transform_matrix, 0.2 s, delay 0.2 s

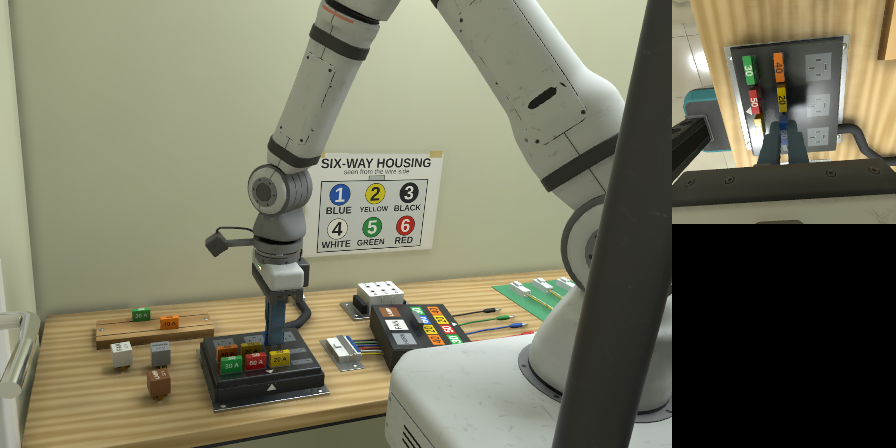R 391 275 71, 0 0 -100, 100 1 0, 8. Base. Camera -356 488 488, 89 -36 -30, -35 -93 7
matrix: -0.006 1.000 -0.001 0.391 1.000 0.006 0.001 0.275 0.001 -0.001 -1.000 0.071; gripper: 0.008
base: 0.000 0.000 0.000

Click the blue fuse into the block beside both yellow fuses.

matrix: -0.006 1.000 -0.001 0.392 1.000 0.006 0.000 0.275 0.000 -0.001 -1.000 0.063; gripper: 0.000
